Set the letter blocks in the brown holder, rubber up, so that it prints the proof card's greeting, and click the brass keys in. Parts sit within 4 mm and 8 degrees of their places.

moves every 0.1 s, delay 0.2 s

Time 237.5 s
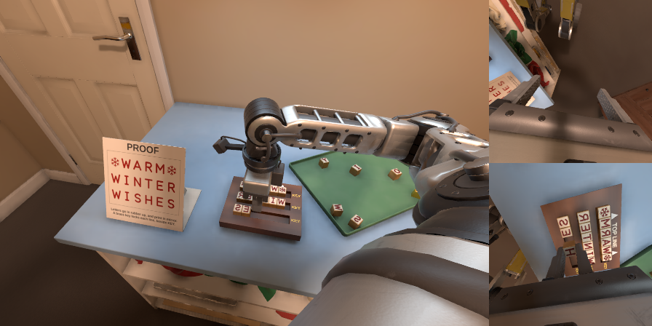C543 R508603325500600500518500598021e579559325 L427552248500600500421500438110e401483182 E463543

hold
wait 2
R500503500
R500507500
R500509500
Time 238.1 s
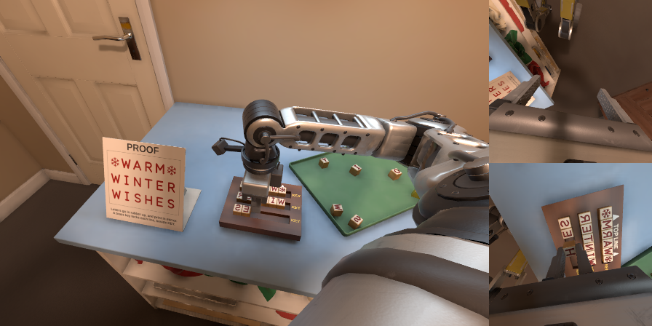C543 R508604325500600500519500598021e579559325 L427552248500600500421500438110e401483182 E463543

R500509500
R500508500
R500507500
R500506500
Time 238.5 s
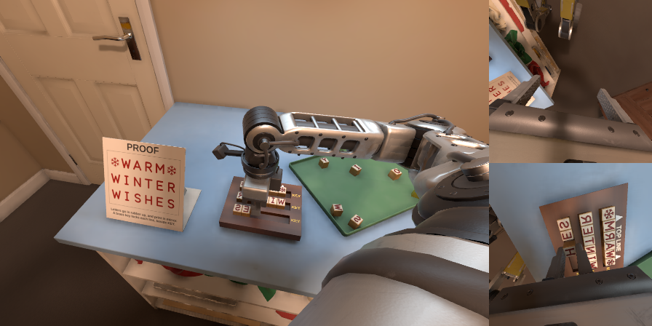C543 R508607325500600500519500598021e579560324 L427552248500600500421500438110e401483182 E463543

R500505500
R499505500
R498506500
R498505500
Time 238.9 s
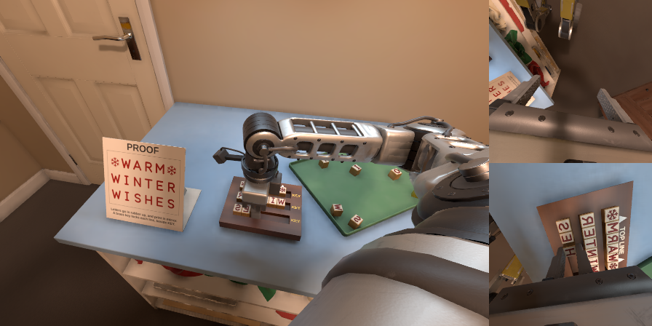C543 R508610325500600500519500598021e579561324 L427552248500600500421500438110e401483182 E463543

R498504501
hold
hold
hold
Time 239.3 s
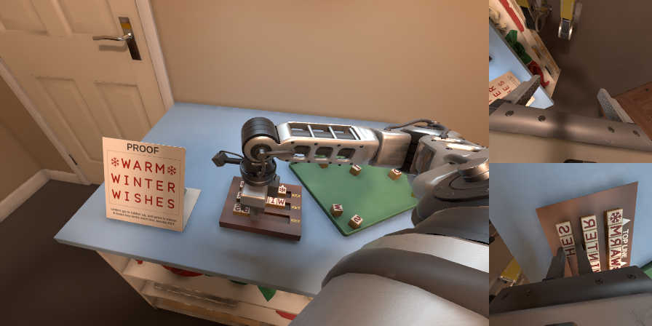C543 R507612325500600500519500598021e579561324 L427552248500600500421500438110e401483182 E463543

R500500500
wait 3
R500500500500500500515
R500500500500500500507
hold
hold
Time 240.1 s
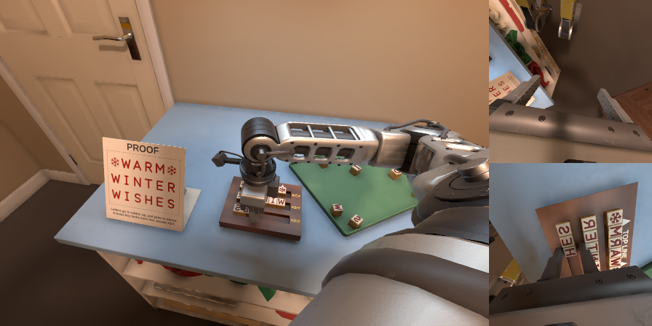C543 R507612325500600500519500598034e579561324 L427552248500600500421500438110e401483182 E463543

R500499500
R500496500
R500491500
R500485500
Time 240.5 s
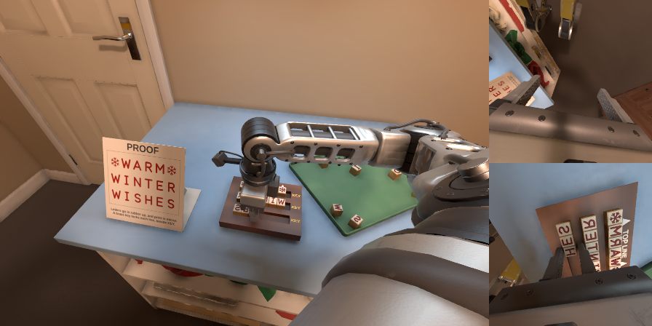C543 R507611325500600500519500598028e579561324 L427552248500600500421500438110e401483182 E463543

R503483500500501500504
R509486499500503500500
R519492498500506500500
R532497498500510500500
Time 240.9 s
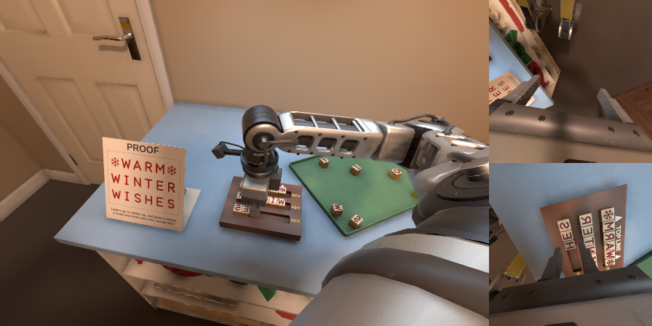C543 R509605325500600500521500598032e580558325 L427552248500600500421500438110e401483182 E463543

R543500497499514500500
R550500496499517500500
R552499496500518500500
R553499496500518500500
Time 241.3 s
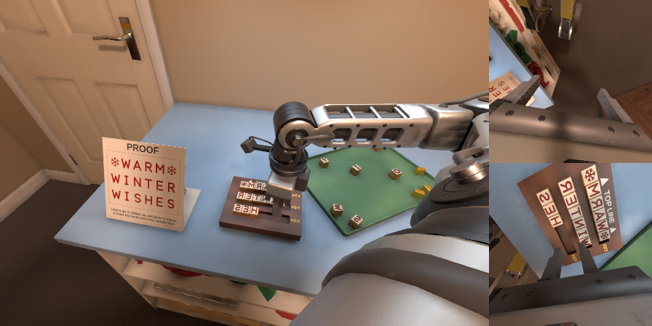C543 R526604324500600500540500592032e597539317 L427552248500600500421500438110e401483182 E463543

R554500496500518500500e512422464
R554500496500517500500
R551500497500517500500
R547501497500516500500
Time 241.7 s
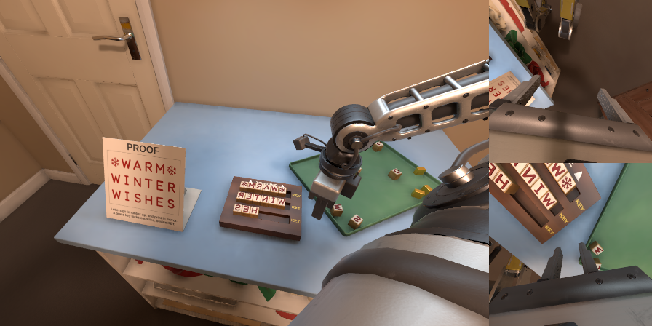C543 R549604322500600500562500578032e603506302 L427552248500600500421500438110e401483182 E463543

R538503497500513500500
R525505498500508500500
R514505500500504500500
R506503500
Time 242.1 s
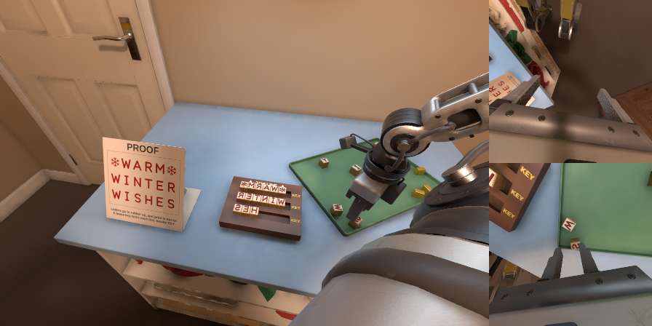C543 R565605321499600500576500565032e603495293 L427552248500600500421500438110e401483182 E463543

R501502500
R499501500500500499500
hold
R500500500
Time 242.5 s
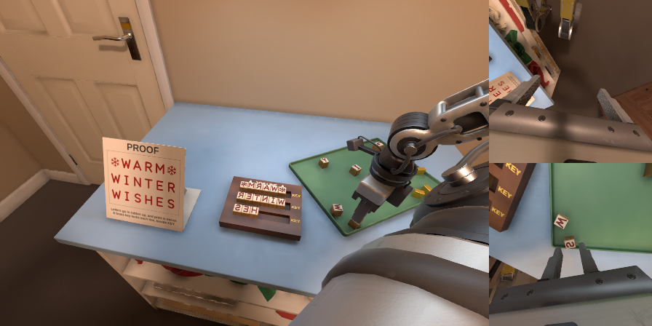C543 R567606321500600500577500564032e603495294 L427552248500600500421500438110e401483182 E463543

hold
R500501500
R500505499500501500500
R500509499
R500511499
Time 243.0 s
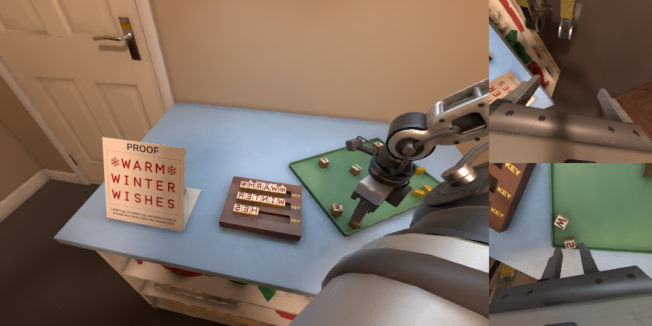C543 R567607321500600500577500563032e603496294 L427552248500600500421500438110e401483182 E463543

R500512500
R500511500
R500509500
R500506500
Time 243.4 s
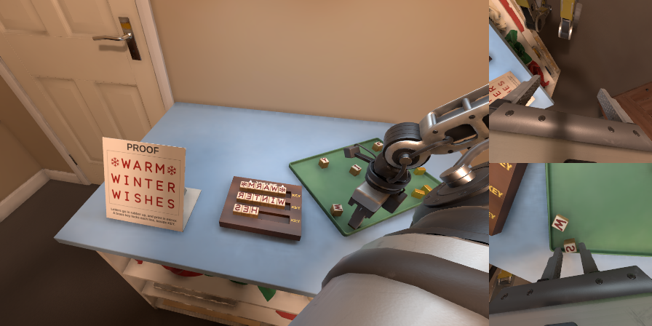C543 R567612321500600500578500563032e603500297 L427552248500600500421500438110e401483182 E463543

R500503500
hold
hold
R500500500500500500480
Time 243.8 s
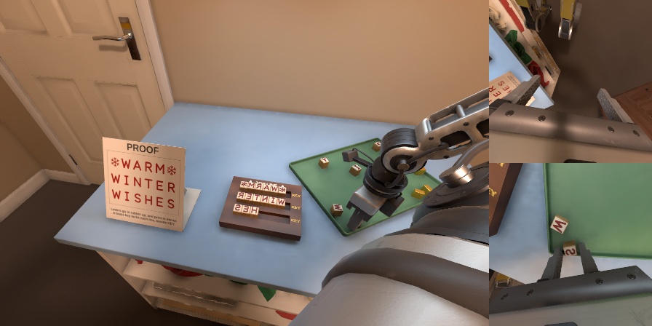C543 R567614321500600500578500563032e603501298 L427552248500600500421500438110e401483182 E463543

hold
hold
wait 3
R500496500
R500492500
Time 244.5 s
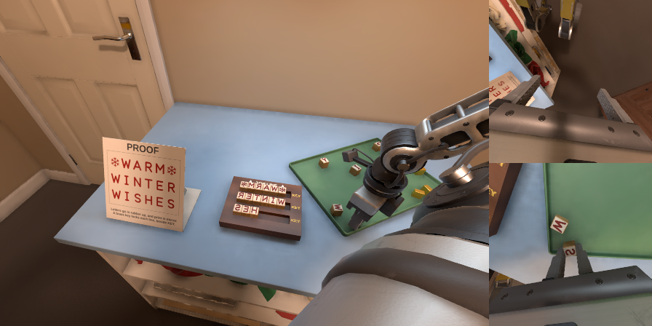C543 R567614321500600500578500563021e603501298 L427552248500600500421500438110e401483182 E463543

R500485500
R499478500
R496476500500499500500
R490479501500496500500
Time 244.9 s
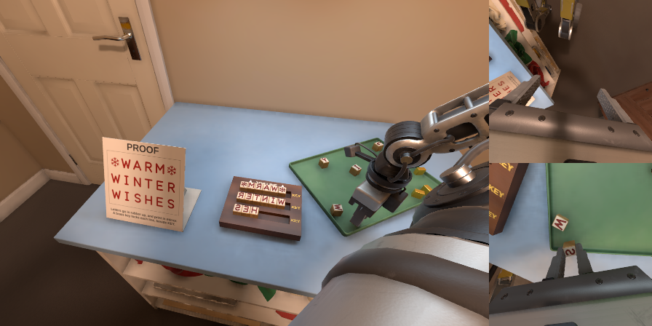C543 R567608321500600500578500563021e603496294 L427552248500600500421500438110e401483182 E463543

R475486502500490500500
R460493503500485500500
R447499503499480500500
R440500504499478500500
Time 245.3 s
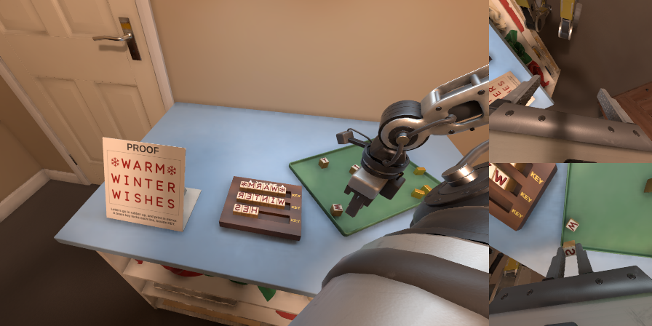C543 R556601322500600500568500573021e602497296 L427552248500600500421500438110e401483182 E463543

R443500504500480501500
R450500504501482501500
R454501504501483500500
R452503504500482500500e467587527
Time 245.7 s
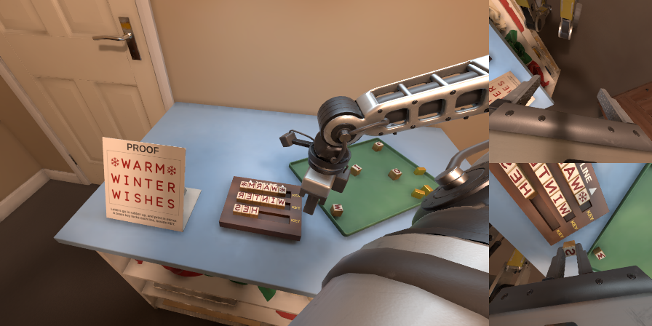C543 R532601323500600500543500590021e601525313 L427552248500600500421500438110e401483182 E463543

R454504503500483500500
R467504502500487500500
R483505500500493500500
R493504500
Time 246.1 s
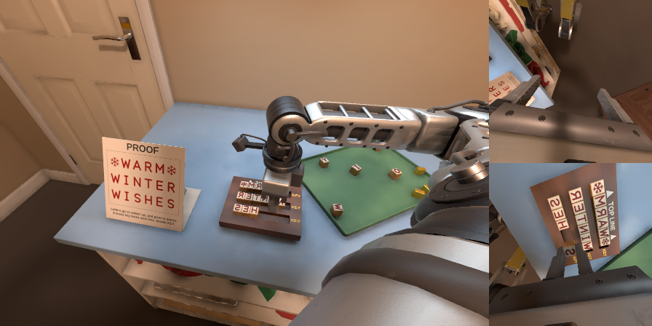C543 R514602324500600500521500598021e586554322 L427552248500600500421500438110e401483182 E463543

R498503500
hold
hold
hold
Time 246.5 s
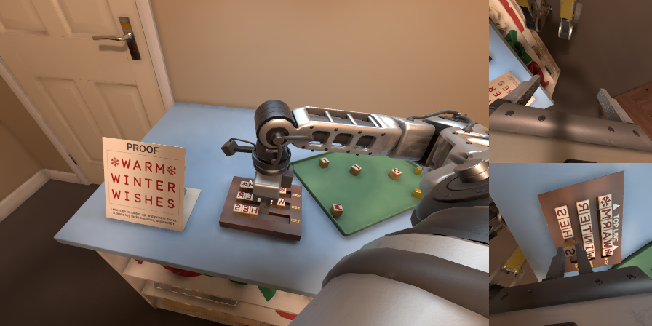C543 R513603324500600500519500598021e584556323 L427552248500600500421500438110e401483182 E463543

R499503500
R499506500
R500508499
R500509499
R500509500
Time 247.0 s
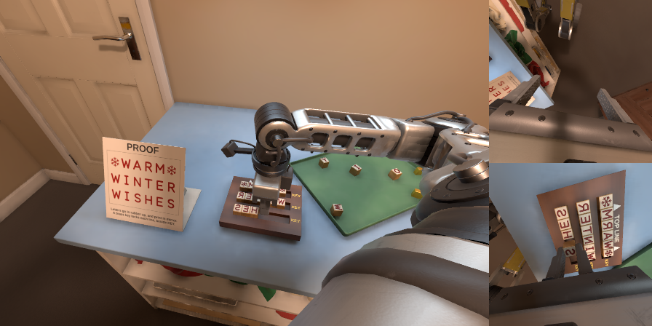C543 R512605324500600500519500598021e584557322 L427552248500600500421500438110e401483182 E463543

R500507500
R500506500
R500505500
R499505500
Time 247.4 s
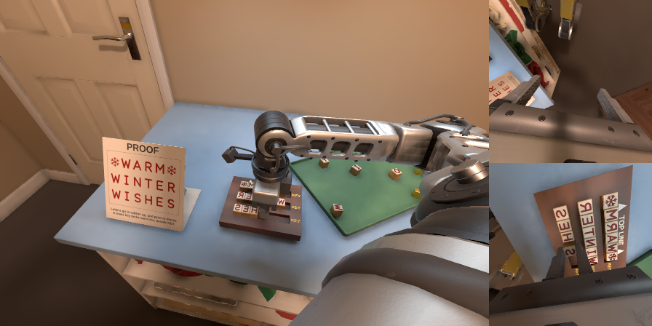C543 R512608324500600500519500598021e584558322 L427552248500600500421500438110e401483182 E463543

R499506500
R499505500
R499504500
R499502500
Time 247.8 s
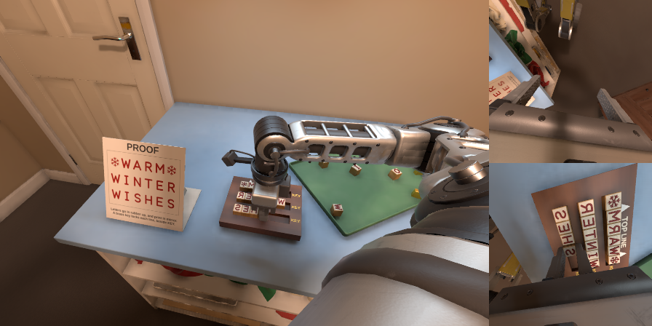C543 R512611324500600500519500598021e584559322 L427552248500600500421500438110e401483182 E463543

hold
hold
R499501500500500500514
R499501500500500500507
hold
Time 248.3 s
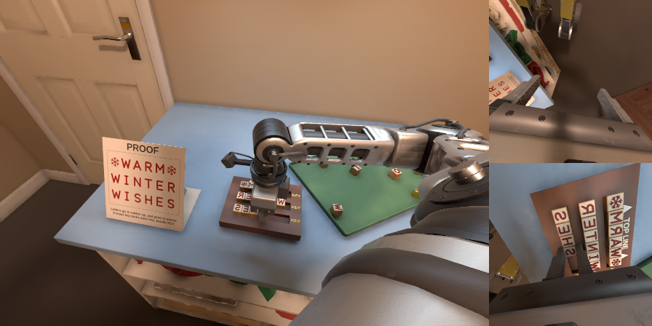C543 R512612324500600500519500598021e584560322 L427552248500600500421500438110e401483182 E463543

hold
R501498500
R501494500
R500489501
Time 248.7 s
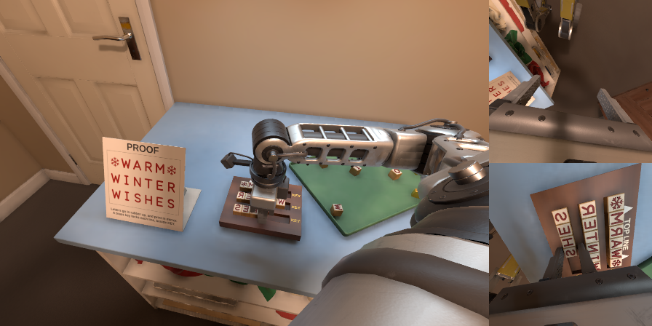C543 R512612324500600500519500598028e584559322 L427552248500600500421500438110e401483182 E463543

R500484501
R504483502500498500504
R511487506500496500500
R523493513500493500500
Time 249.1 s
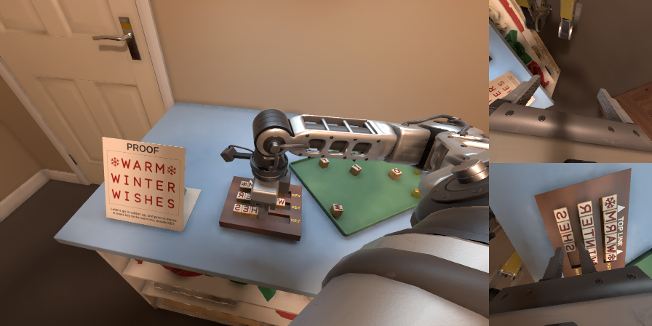C543 R512605325500600500518500598032e584557322 L427552248500600500421500438110e401483182 E463543

R536498520500490500500
R545500525500487500500
R550500529500485500500
R552500530500485500500
